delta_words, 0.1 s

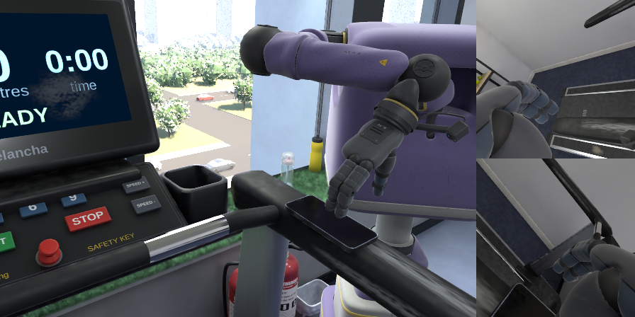R 190 264 554, -12 98 14, -80 -1 -60, 83, tips 17 -11 104, 26 92 107, 7 92 107. L 373 43 538, 0 100 0, 14 0 99, 83, tips 17 11 104, 26 -92 107, 7 -92 107. Camera 1413, 1 35 94, 100 -2 0

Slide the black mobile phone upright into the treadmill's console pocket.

R down 14 away 1 L right 0 tipaway 0
